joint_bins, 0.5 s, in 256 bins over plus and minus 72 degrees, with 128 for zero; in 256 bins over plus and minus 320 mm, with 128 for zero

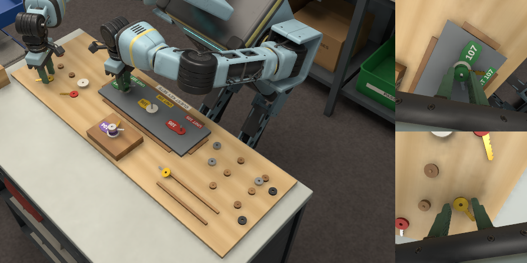R joints 126 57 -86 92 -87 96 -88, 548 -366 30, 0 1 -100, 84 54 0, 38. L joints 140 -7 -95 86 -72 84 20, 409 -129 55, 1 -1 -100, -95 -31 0, 25. Torso joints 335. Base. Camera 1026 804 1097, -46 -45 -76, -70 72 0

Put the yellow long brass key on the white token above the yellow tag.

127 128 128 128 127 127 128 89 128 128 128 128 128 128 128 40 128 128 128 128
